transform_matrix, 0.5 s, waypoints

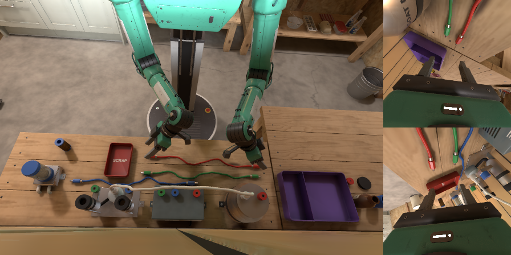R 510 -147 102, 33 -62 -71, 93 11 34, 64. L 543 317 111, 22 64 -74, -95 -3 -31, 64. Base. Camera 800 -24 880, -45 6 -89, -1 100 7
right matrix: 0.134 0.934 0.332 0.510 0.777 0.109 -0.620 -0.147 -0.615 0.341 -0.711 0.102; gripper: 0.064
left matrix: 0.224 -0.949 0.222 0.543 -0.770 -0.033 0.637 0.317 -0.597 -0.314 -0.738 0.111; gripper: 0.064
base: 0.000 0.000 0.000

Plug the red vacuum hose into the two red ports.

right matrix: -0.121 0.982 0.143 0.508 0.631 0.187 -0.753 -0.133 -0.767 -0.001 -0.642 0.065
left matrix: -0.036 -0.997 0.061 0.542 -0.640 0.070 0.765 0.326 -0.767 -0.012 -0.641 0.063
